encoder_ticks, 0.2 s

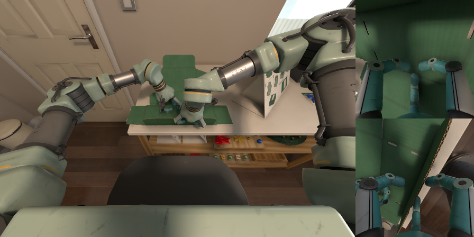R joints 110 19 -114 125 -129 84 95, 440 -57 56, 33 -1 -94, -93 18 -32, 47, tips 0 -30 133, 27 15 133, -26 20 132. L joints 81 24 -85 83 -110 84 152, 551 18 11, -1 -40 -92, -49 80 -34, 21, tips 0 18 132, 16 -9 132, -16 -10 133. Torso joints 282. Base. Head 0 52. Camera 99 -1 490, 62 0 -79, 0 -100 0
3294,2265,749,3474,586,3003,3129,47,0,-30,133,27,15,133,-26,20,132,2965,2317,1084,2996,793,3002,3777,21,0,18,132,16,-9,132,-16,-10,133,282,0,0,2048,2047,2635

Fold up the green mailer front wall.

3268,2276,758,3337,690,2964,2981,46,0,-30,133,26,15,133,-29,15,133,2952,2321,1088,2999,792,2988,3777,25,0,23,136,16,-9,133,-16,-10,133,281,0,0,2048,2048,2635
